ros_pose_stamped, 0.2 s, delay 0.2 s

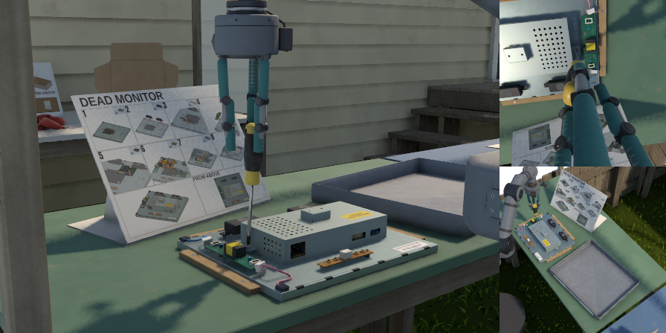R 539 190 206, 0 0 -100, -61 79 0, 37. Base. Camera -252 756 362, 79 -57 -20, -59 -81 0
pose: {position: {x: 0.5393, y: 0.1898, z: 0.2057}, orientation: {x: -0.324, y: 0.946, z: 0.001, w: 0.001}}
gripper: {position: 0.0374}
base: {forward: 0.0000, left: 0.0000, turn_left: 0.000}

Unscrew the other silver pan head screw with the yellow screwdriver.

pose: {position: {x: 0.5399, y: 0.1895, z: 0.1992}, orientation: {x: -0.383, y: 0.924, z: 0.001, w: 0.000}}
gripper: {position: 0.0283}
